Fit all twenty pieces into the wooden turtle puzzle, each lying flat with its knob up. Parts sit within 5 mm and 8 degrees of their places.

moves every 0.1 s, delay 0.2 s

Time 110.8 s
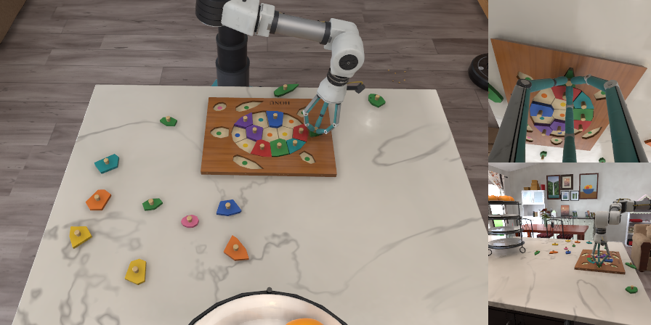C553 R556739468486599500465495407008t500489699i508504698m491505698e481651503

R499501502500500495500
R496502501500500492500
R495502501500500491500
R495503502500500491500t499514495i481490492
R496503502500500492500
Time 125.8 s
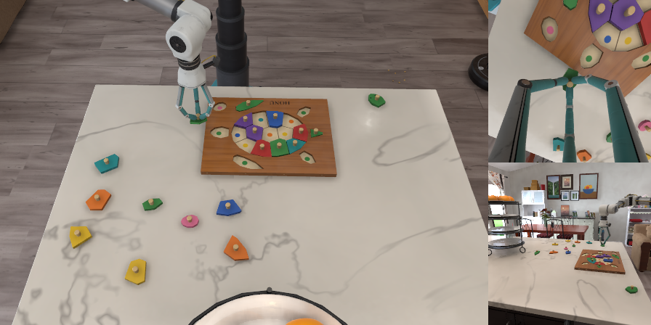C553 R468730473502600502516502401008t500490698i509505699m490506698e397637535

R580498473501448499500m520489491
R580498473501448499500t500515494i478488490m521489490
R579498473502448499500t500516494i477487489m522488490
R579499473502447500500
R579499473502447500500
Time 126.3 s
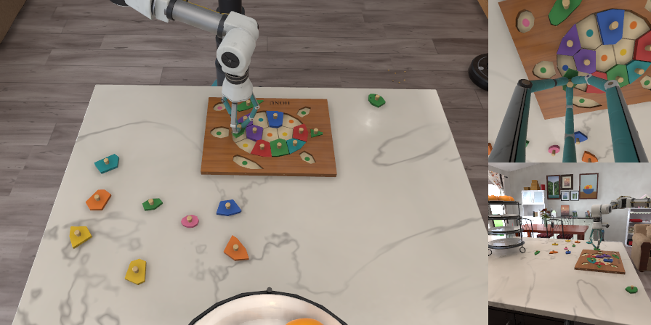C553 R499730462501600506578503437008t500491698i509505699m490506698e422643514

R579499474501447500500
R577501475501449500500e598510483
R573505477501451501500
R563509480500457501500
R551512485499465501500
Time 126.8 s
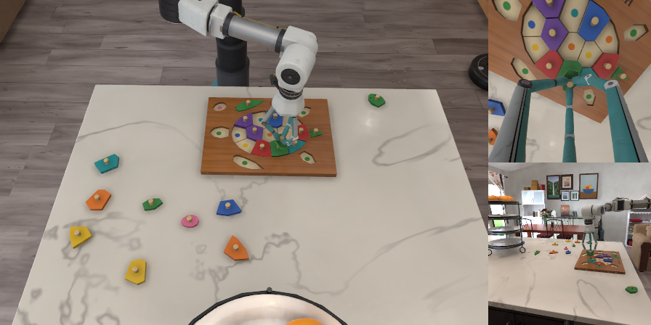C553 R531731451496599509600504504008t500491698i509505699m490505698e458648503

R532512491499477500500
R517511495499487500500
R507506498
hold
R500500502
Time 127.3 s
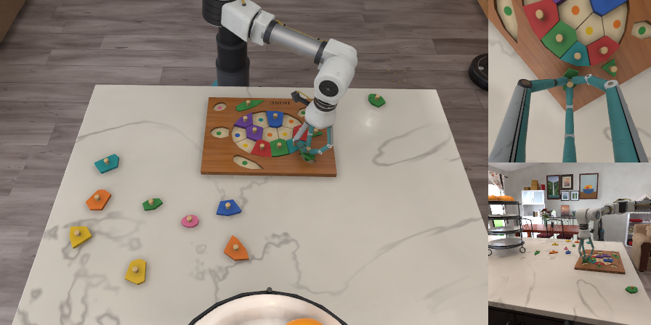C553 R547736445491599507591505541008t500491698i509505699m490505698e485651503

hold
Rt500515494i477488489m523489490
hold
hold
hold
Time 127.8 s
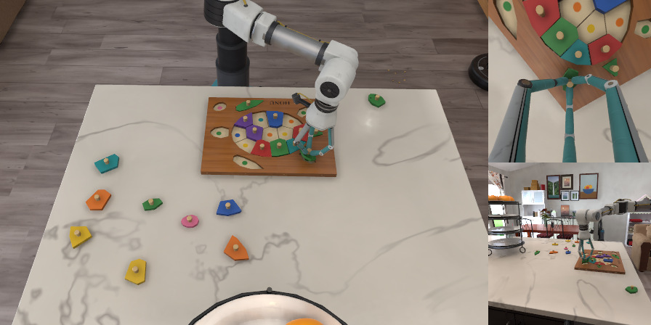C553 R548737445491599506590505543008t500491698i509506699m490506698e486652504

R498498503t500516494i476487488m524488489
R497497503
hold
R498498503
hold
hold
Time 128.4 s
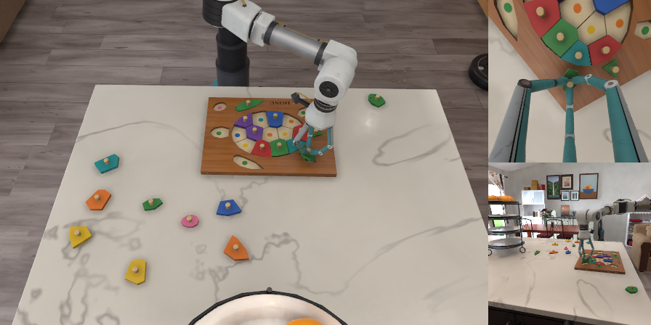C553 R547737445491599506590505543008t500491698i509506699m490506698e485652503

hold
R499498502500499499500
R499501502501498499500
R499503501502497498500
R499505501503497498500
R499505502
R500504502
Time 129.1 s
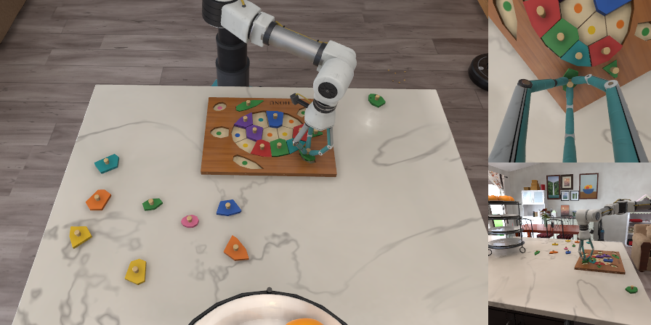C553 R547737445492599507590504544008t500491698i509506699m490506698e485652503

R501502501
R502500500499500499500
R501500500498500498500
R499501501497500497500
R497502503496500495500
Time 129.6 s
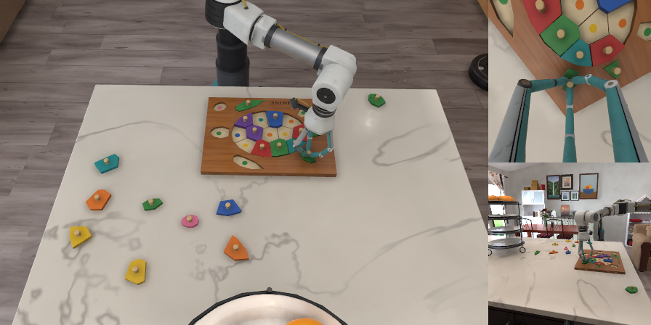C553 R548740445494599509589501546008t500491698i509506699m490506698e487653504

R497503504495500495500
R497503504496500495500i475488488
R497503504497500495500
hold
R499500503499500498500
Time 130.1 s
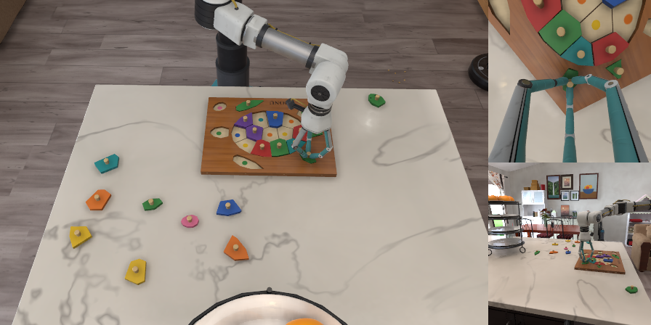C553 R548741445499600504589499546008t500491698i509506699m490506698e479653503

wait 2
Rt499516494i475488488m524487488
Rt499513495i478489490m521489490
R499499502t500506499i491495497m509495497
R499498502t500499500i501500500m500501500
Rt500499500i501501500m499501500
Rt500498500i501501500m499501500
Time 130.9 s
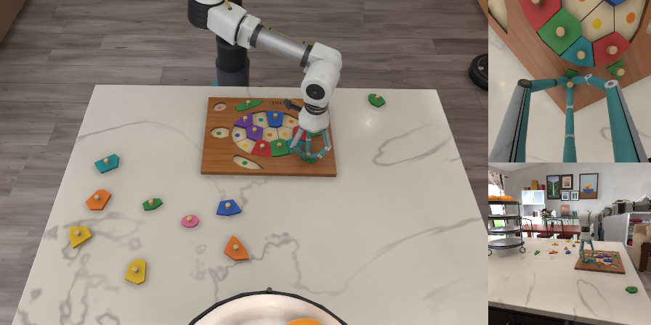C553 R548741445502600502589497546009t500490699i509506699m490506698e476653502

Rt500498500i501501500m499501500
R499497502t500495500i504502500m497502500
R499492502t500489500i510505500m491505500
R499485502t500484501i514508501m486508501
R501482504t500486501i512507501
R505482507i507504500
R514483516499502500500m497501500
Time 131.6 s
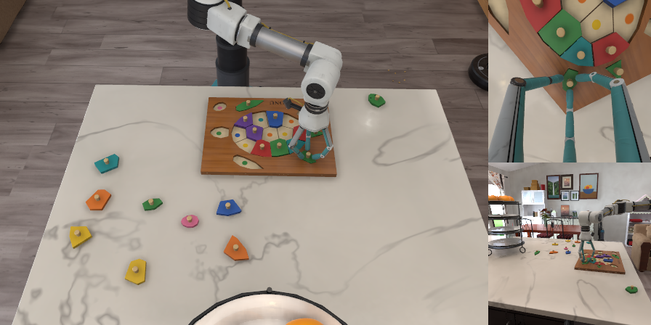C553 R548740445502600503589497546033t500477699i520512699m480512699e475653502

R525483527t500499500
R539485541499504500500t500499500e516496500
R551488552500505501500e524497503
R559493559500506501500e533500504
R563496563500506501500e538502506
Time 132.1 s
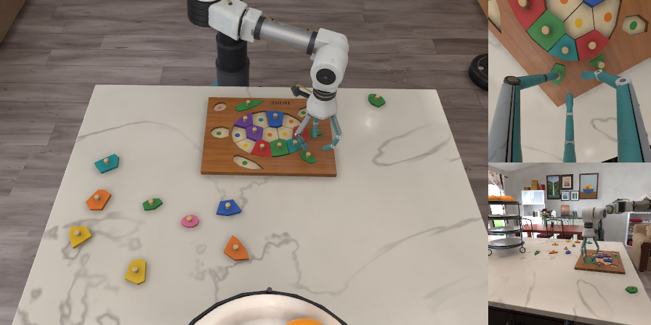C553 R554734451502600502590497544049t500469699i527516699m473516699e476651502

R564498565499506501500e542504508
R564498566499506500500e548504509
R565498566499506500500e552504512
R565499565500506500500e554504516
R563501564500506500500e555505519
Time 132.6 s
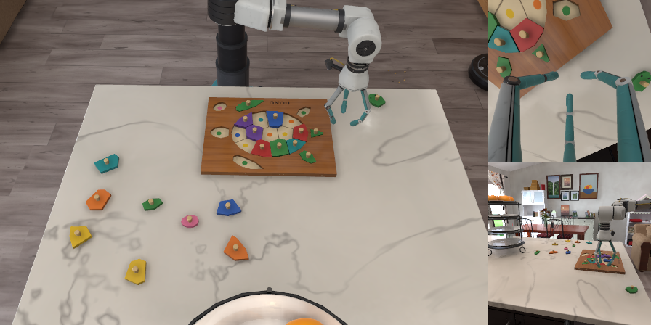C553 R576732473501600501593499537050t500468699i527516699m473516699e491651505

R561504562500506500500e556505523
R553509555500505500500e551509524
R544513546499504500500e544510523
R530514532
R517512519
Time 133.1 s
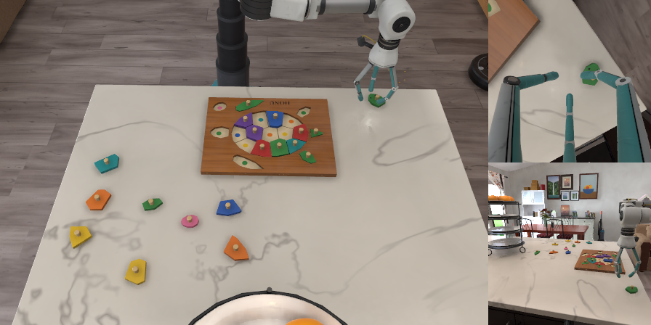C553 R604734500500600500596500529050t500468699i527516699m473516699e512652512

R507508509
hold
hold
hold
hold
